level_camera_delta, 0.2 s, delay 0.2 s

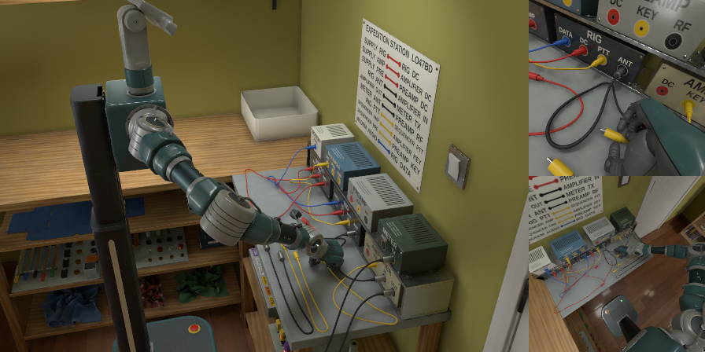R 162 1035 1232, -14 94 32, 92 1 39, 10, tips 18 29 106, 18 65 107, 6 43 74, -10 40 66, -22 39 60. Base. Camera 1031, -1 51 86, 100 1 0

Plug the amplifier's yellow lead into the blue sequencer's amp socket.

R500502499500500500494t500505500i500495500m500500501r500500500l500500500 B500500500
